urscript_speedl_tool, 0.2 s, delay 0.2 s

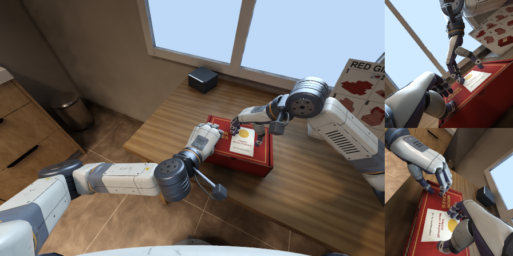R 181 431 324, 8 99 -7, -75 10 65, 66, tips 15 5 125, 21 88 125, 7 84 125, -13 89 122, -27 90 109. L 76 430 306, 32 78 53, -41 62 -67, 17, tips 15 -32 123, 21 -65 126, 4 -64 125, -13 -65 121, -28 -67 109. Base. Head 0 50. Camera 528, 0 76 65, 100 0 0

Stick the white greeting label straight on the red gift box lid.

speedl(in_tool([-0.033, -0.099, 0.013, 0.00, 0.00, 0.00]), a=5) # right
rq_move(63) # right
set_thumb([0.000, 0.000, 0.000]) # right
set_index([0.002, -0.001, 0.005]) # right
set_middle([-0.009, 0.007, 0.003]) # right
set_ring([0.000, 0.000, 0.000]) # right
set_little([0.000, 0.000, 0.000]) # right
speedl(in_tool([0.000, 0.000, 0.000, 0.00, 0.00, 0.00]), a=5) # left
rq_move(177) # left
set_thumb([-0.003, 0.011, 0.002]) # left
set_index([0.000, 0.000, 0.000]) # left
set_middle([0.000, 0.000, 0.000]) # left
set_ring([0.000, 0.000, 0.000]) # left
set_little([0.000, 0.000, 0.000]) # left
set_base([0.000, 0.000, 0.00])
set_head([0.00, 0.00])
